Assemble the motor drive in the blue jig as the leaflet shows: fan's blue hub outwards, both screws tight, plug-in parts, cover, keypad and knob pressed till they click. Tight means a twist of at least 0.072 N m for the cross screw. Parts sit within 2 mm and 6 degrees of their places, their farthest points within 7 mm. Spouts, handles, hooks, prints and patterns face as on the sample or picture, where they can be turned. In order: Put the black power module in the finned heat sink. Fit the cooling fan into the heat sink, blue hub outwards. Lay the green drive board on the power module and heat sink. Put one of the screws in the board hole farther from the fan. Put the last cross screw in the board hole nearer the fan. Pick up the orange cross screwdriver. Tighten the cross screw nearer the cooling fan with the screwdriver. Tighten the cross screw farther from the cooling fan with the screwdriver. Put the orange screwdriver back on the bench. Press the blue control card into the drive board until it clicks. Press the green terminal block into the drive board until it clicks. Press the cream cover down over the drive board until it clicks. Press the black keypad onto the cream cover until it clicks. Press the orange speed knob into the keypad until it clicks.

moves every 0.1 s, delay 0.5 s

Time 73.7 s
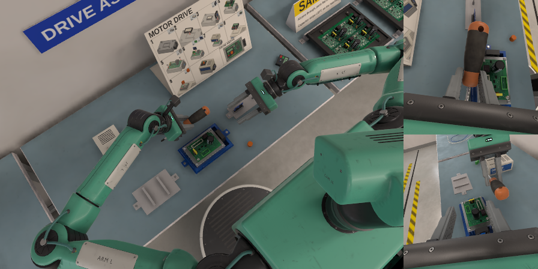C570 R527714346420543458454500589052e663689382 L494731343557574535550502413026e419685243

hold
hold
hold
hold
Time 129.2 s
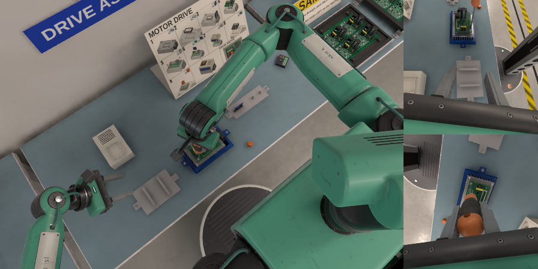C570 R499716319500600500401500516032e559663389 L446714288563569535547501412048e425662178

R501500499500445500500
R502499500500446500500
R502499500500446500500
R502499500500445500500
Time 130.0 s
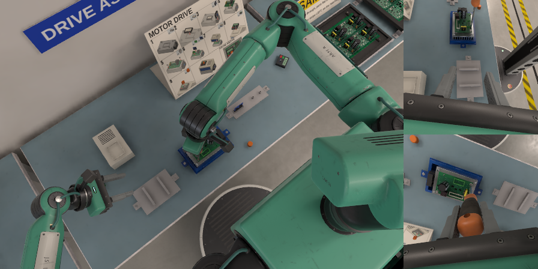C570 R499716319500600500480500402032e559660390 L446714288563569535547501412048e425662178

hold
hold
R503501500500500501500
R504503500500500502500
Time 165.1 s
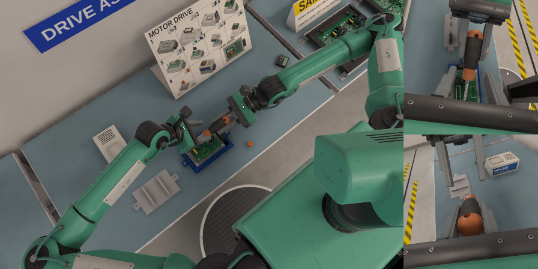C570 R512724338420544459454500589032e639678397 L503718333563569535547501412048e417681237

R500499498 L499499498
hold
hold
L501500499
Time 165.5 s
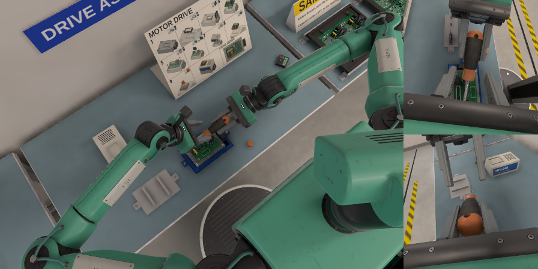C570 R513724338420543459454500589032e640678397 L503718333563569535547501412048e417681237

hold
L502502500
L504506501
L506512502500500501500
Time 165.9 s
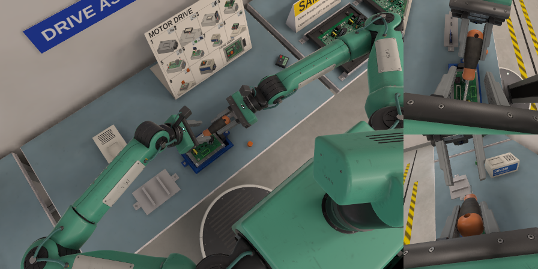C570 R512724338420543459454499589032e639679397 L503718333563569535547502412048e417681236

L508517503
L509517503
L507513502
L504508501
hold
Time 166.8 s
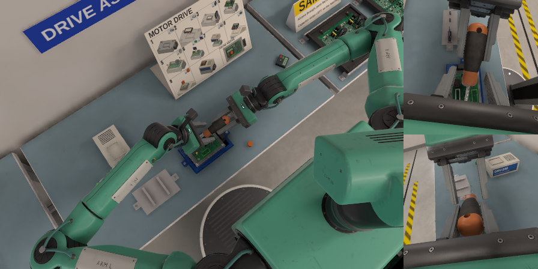C570 R512724338420543459454499589032e639679397 L507727335563570535547502412048e419686240

hold
hold
hold
hold
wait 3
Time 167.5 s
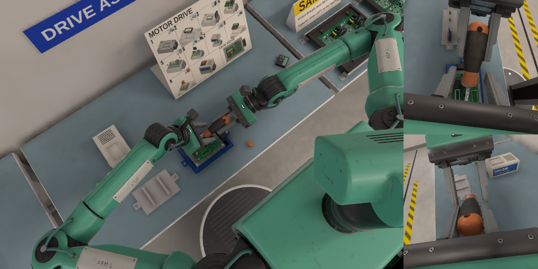C570 R512724338420543459454499589032e639679397 L507727335563570535547502412042e419686240

hold
R500499499500500500520
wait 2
L500499499
R503498500
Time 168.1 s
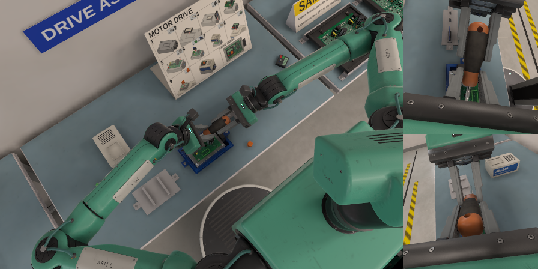C570 R513724338420543459454499589032e639679397 L507727335563570535547502412026e419686240

R508496502
R514492505
R521488509
R525486511e525470496
R526486511
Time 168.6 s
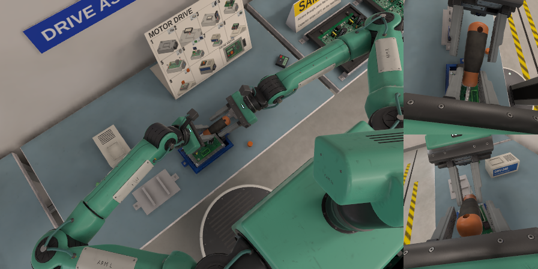C570 R513723338420543459454500589052e640678397 L507727335563570535547502412026e419686240

R522487508 L501496495499500501500
R515491505 L501492488498499503500e496489498
R508495502 L493488487497498506500
L478486492495496509500
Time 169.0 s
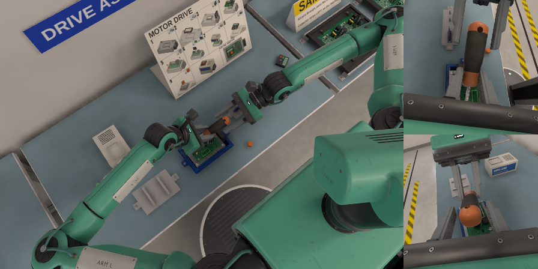C570 R520720342420543459454499589052e648667396 L507727335563570535547502412026e419686240

L465489505495496509500
L458496520495496508500
R500499499 L457502530496497507500
L458505534497498506500
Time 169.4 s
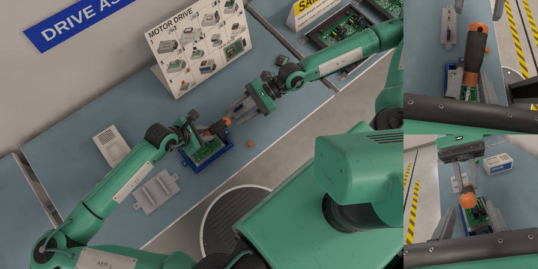C570 R528716346420543459454499589052e658665391 L507725332560572534548501412026e417682239

L460507535498498504500e503495520
L460508535498498504500
L461509535498498504500
L462511536498498504500
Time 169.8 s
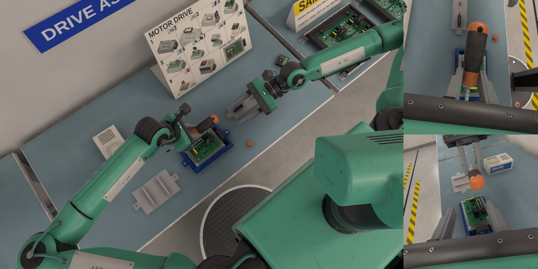C570 R528715346420543459454500589052e658665391 L491722337549581531553501415026e416676241

L462513537499498503500
L463514537499498503500
L464516536499499503500
L465518536499499503500
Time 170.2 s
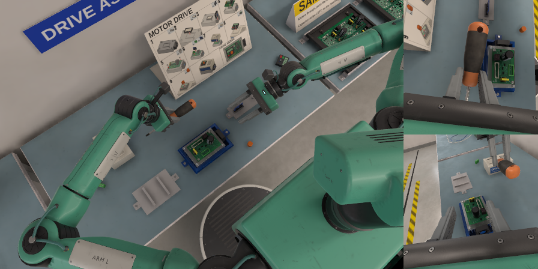C570 R528715346420543459454499589052e659665391 L473725352543586529555501417026e418675250

L465521535499498503500
L466524534499498503500
L468529532
L471534531500499503500
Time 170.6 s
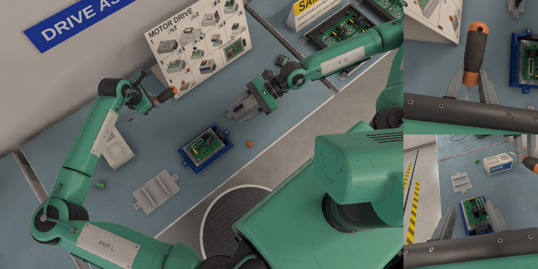C570 R528715346420543459454500589052e659665391 L456731368539588527557500418026e422677263

L477537525
L484539518500499502500
L490537510
L496528503
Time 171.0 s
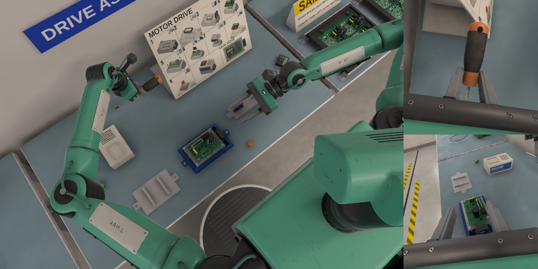C570 R528715346420543459454500589052e659665391 L441741383536590526558500419026e431681279

L499518498
L501510497
L501504497
hold
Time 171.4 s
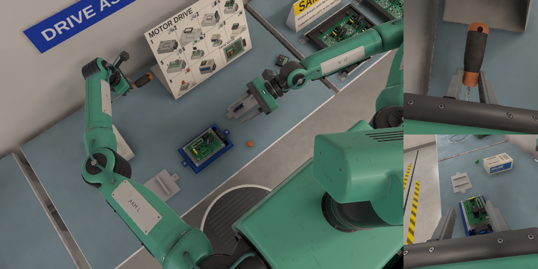C570 R528715346420543459454500589052e659665391 L431759394534591526559501419026e448686296

L501499497500500500500
hold
hold
hold
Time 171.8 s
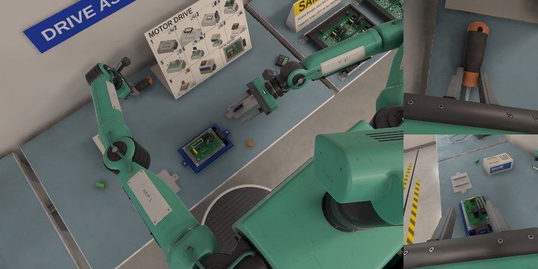C570 R528715346420543459454499589052e659665391 L431764394533591526559501419026e453688300

hold
R498499497
hold
R498499497
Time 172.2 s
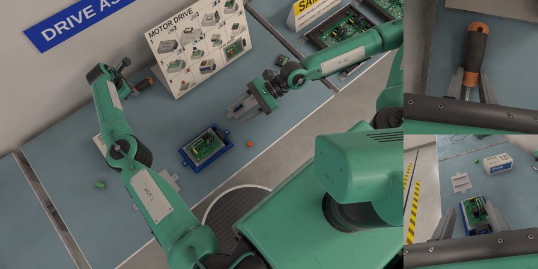C570 R528715346420543459454500589052e659665391 L431764394533591525559501419026e454688300

hold
hold
L501499497500500500522
hold
R500499498 L502499497
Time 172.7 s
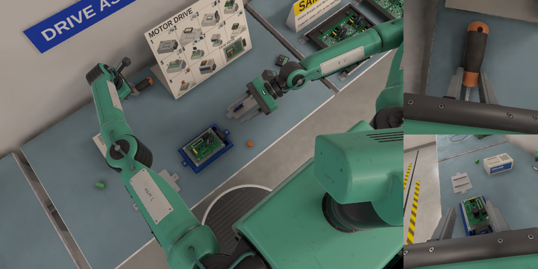C570 R528715346420543459454500589052e658665392 L431764394533591525559501419026e454688300

hold
hold
L500493497
L501485497
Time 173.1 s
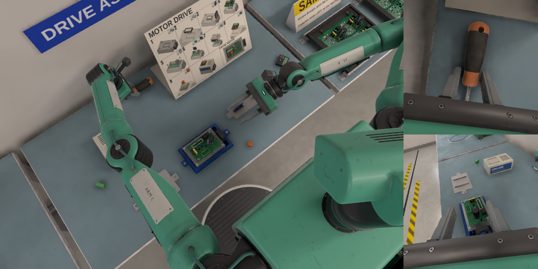C570 R528715346420543459454500589052e658665392 L431765394533591525559501419048e454688301

L501480497
L500480497
L501485497
hold
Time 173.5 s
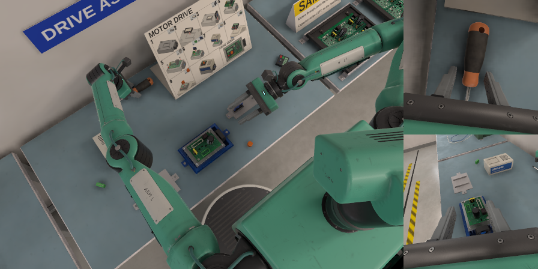C570 R528715346420543459454500589052e658665392 L431764394533591525559501419048e453688300

hold
hold
hold
hold
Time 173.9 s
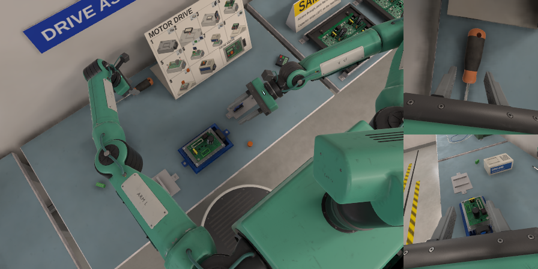C570 R528715346420543459454500589052e658665392 L431757394533591525559501419048e447685295

L500498497
L500498496
hold
hold
hold
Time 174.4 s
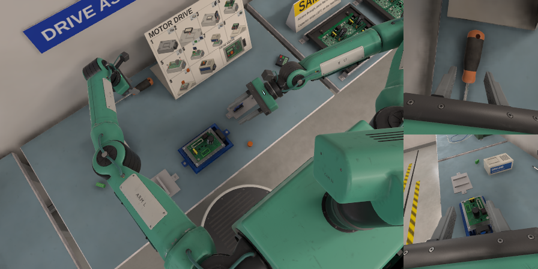C570 R528715346420543459454500589052e658665392 L431757394533591525559501419048e447685295

hold
Re493489505
Re489482507
Re488481507 L500498498
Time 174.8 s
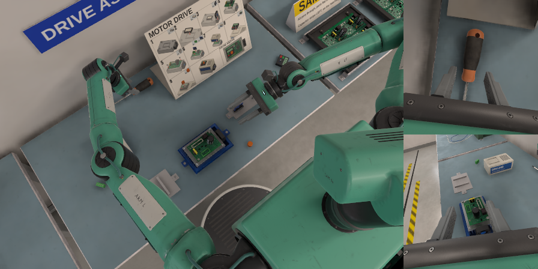C570 R528715346420543459454500589052e658665392 L431757393533591525559501419048e446685295

Re490484506
Re490486505
Re491488504 Le506498506
hold
Re494494503 Le503501504
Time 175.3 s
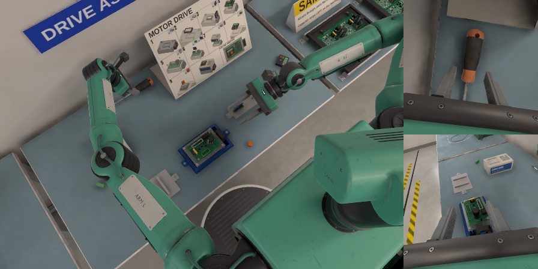C570 R528715346420543459454499589052e655658394 L431757394533591525559501419048e446685295

hold
Re494494502 Le503500504
hold
Re495495502 Le504500503
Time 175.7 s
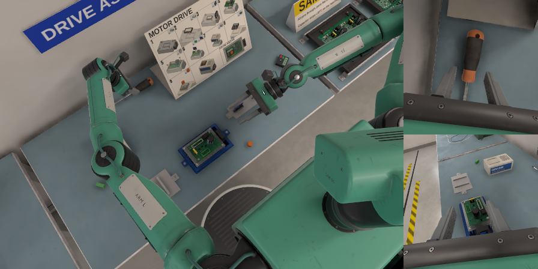C570 R528715346420543459454499589052e652653395 L431757394533591525559501419048e446685295

hold
hold
hold
hold
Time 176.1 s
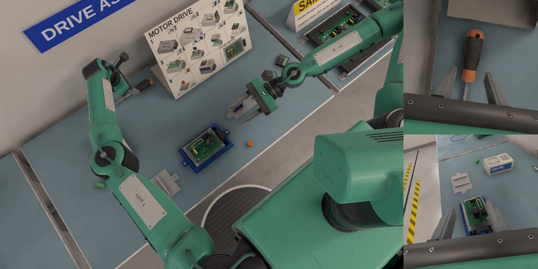C570 R528715346420543459454499589052e650650396 L431756394533591525559501419048e446684295

R500502501500503499506
R501505504501507498500
R501508507501511497500
R502510510502514495500
R502510512502517494500
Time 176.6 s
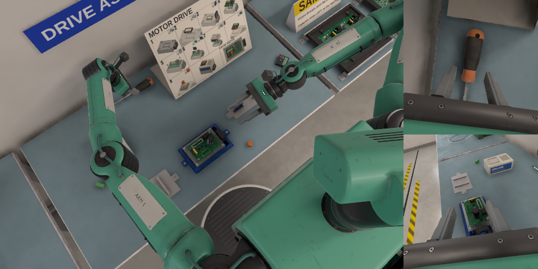C570 R528715346420543459454499589053e650649396 L431756394533591525559501419048e446684295

R502510514502518494500e492497503
R503510514501518494500e495505502
R504509514501518494500e498510502
R504509513501518494500e498516502
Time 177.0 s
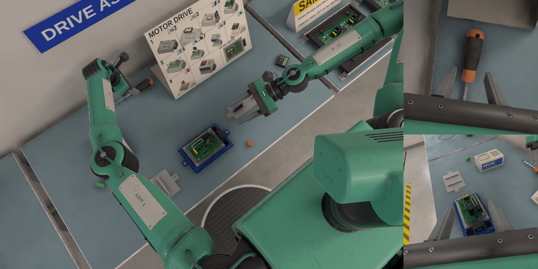C570 R528719350416548474471500596058e649648396 L431756394533591525559501419048e446684295

R504509513500518494500e499519502
R505509513499518494500e498519501
R505508513499518494500e497521501
R505508513499518494500
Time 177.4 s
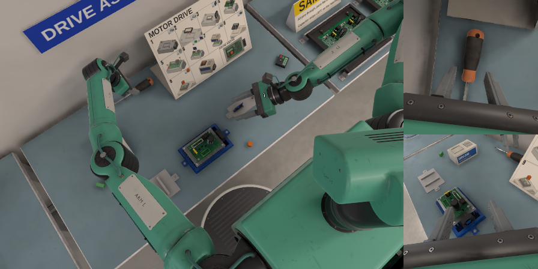C570 R530724357417556498498500600058e647649397 L431756394533591525559501419048e446684295

R505509513499518494500
R505510513498518495500
R505510513498518495500
R505512512498518495500
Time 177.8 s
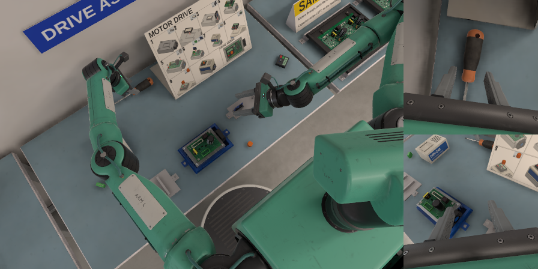C570 R532727362424562516521501598058e647657397 L431756394533591525559501419048e446684295

R505514511497518495500
R506517511497518495500
R506520511497518495500
R506527510496517496500
